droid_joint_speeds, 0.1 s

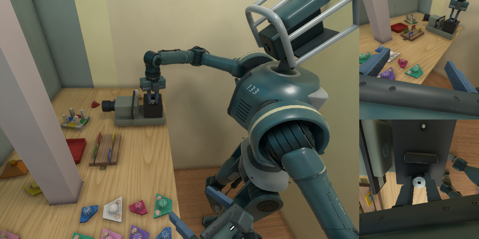R joints 86 35 -79 92 86 -99 -66, 499 -159 1062, 2 -1 -100, -84 -54 -1, 23. L joints -44 29 69 130 124 -75 119, 267 372 1124, 71 -65 -26, -69 -72 -9, 110. Torso joints 467. Base. Camera 301 613 1547, 6 -80 -60, -99 -13 7

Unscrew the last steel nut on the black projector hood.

[0.01, -0.03, -0.02, 0.02, -0.03, -0.08, -1.99, 0.87, 0.00, -0.01, 0.00, 0.00, 0.00, -0.01, -0.01, 0.00, 0.002, 0.000, 0.000, 0.00]
